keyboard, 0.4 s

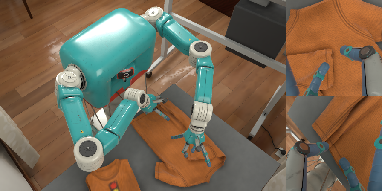R 54 997 658, 42 84 35, -65 54 -53, 29, tips 0 -21 123, 92 0 112, 0 21 123, -96 0 108. L 190 992 423, -12 92 -36, -73 -33 -60, 30, tips 0 22 123, 96 0 108, 0 -21 123, -96 0 108. Base. Camera 1841, 0 81 59, 100 0 0

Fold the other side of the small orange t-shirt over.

R> a2 r23 s7 k2 j2 L> a5 r21 w2
